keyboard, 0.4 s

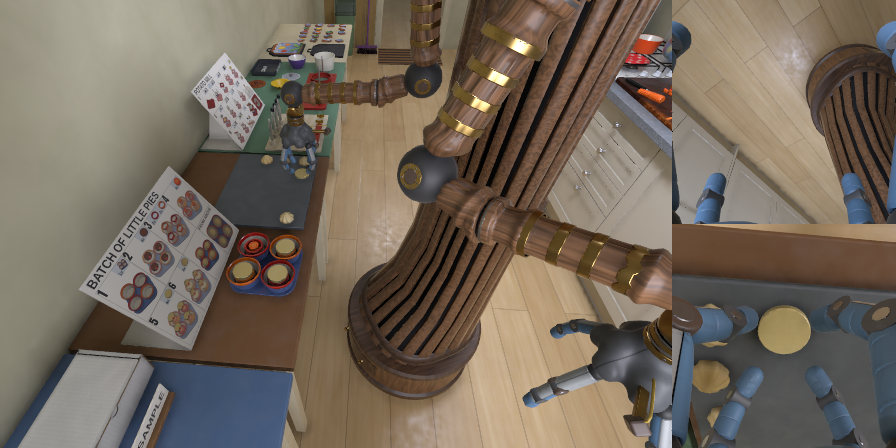R -149 778 1077, 0 100 0, -71 0 -70, 69, tips 0 -45 179, 44 0 179, 0 44 179, -44 0 178. L 431 618 193, 0 100 0, -100 0 -10, 195, tips 0 110 179, 110 0 179, 0 -110 179, -110 0 179. Base. Camera 841, -1 72 70, 100 1 0

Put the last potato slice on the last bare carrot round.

R> f28
